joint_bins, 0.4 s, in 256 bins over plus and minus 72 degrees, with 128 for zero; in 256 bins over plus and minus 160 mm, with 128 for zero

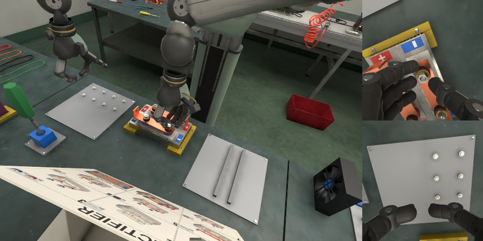R joints 116 44 -126 98 -70 16 -38, 554 -304 127, 1 0 -100, -100 1 -1, 13, tips 0 -16 129, 23 102 129, 0 14 130, -23 101 130. L joints 106 12 -115 92 -68 14 -37, 540 38 98, 2 0 -100, 89 -45 2, 14, tips 0 16 145, 23 -14 146, 0 -15 147, -23 -15 146. Torso joints 721. Base. Camera 903 200 517, -66 -23 -72, -44 89 12

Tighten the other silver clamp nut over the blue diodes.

128 128 128 128 128 128 128 26 128 128 128 128 128 128 128 128 128 128 128 128 125 128 132 125 123 126 217 28 128 128 128 128 128 128 128 128 128 128 128 128 129 128 128 128
